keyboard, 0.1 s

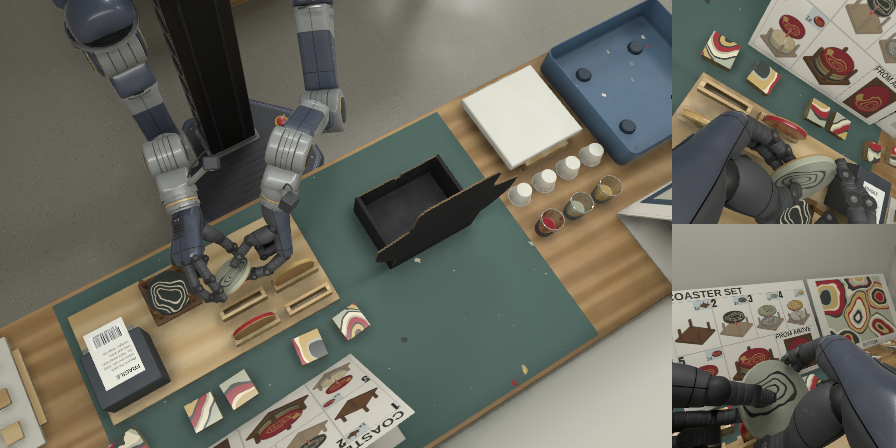R -161 1036 298, 61 67 -42, -25 -34 -91, 83, tips 15 -1 125, 23 98 127, 6 97 125, -10 41 58, -21 40 53. L -134 1031 308, -76 42 -49, -63 -67 41, 14, tips 16 -31 124, 23 -60 126, 6 -59 125, -10 -42 60, -23 -40 55. Base. Camera 1211, 3 93 36, 100 -3 0

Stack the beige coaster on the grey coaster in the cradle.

R> a8 f2 s3 q1 x15 middle 0 1 0 little 0 1 -1 L> d6 r3 w2 e1 z17 thumb 0 -1 0
